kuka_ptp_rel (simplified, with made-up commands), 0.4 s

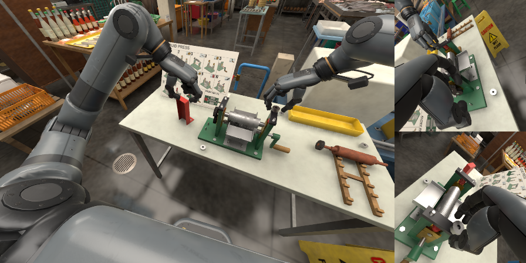R joints 105 80 -93 104 137 -59 -46, 550 -166 1008, 0 0 -100, 16 99 0, 31, tips 17 23 123, 26 71 125, 6 71 124, -13 40 66. L joints 42 55 -7 122 104 -98 -19, 469 149 1039, -1 0 -100, -11 99 0, 17, tips 17 -23 108, 26 -70 109, 6 -44 75, -13 -40 67. Torso joints 560. Base. Head 14 50. Camera 125 19 1311, 62 16 -77, 25 -97 0

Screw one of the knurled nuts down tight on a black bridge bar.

R: PTP_REL {A1 -0.26, A2 -0.11, A3 0.03, A4 -0.15, A5 -0.06, A6 0.08, A7 -0.17}
R: GRIP(18.3)
R: SET_thumb({thumb_x -0.1, thumb_y 8.3, thumb_z 0.1})
R: SET_index({index_x -0.6, index_y -9.3, index_z 0.1})
R: SET_middle({middle_x 0.0, middle_y -8.0, middle_z 0.0})
L: GRIP(16.5)
